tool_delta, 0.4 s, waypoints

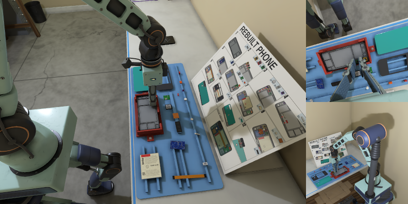R -19 535 449, -1 100 0, -11 0 99, 13. Camera 578, -2 78 63, 100 3 0

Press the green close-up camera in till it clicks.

R498500493500499500500
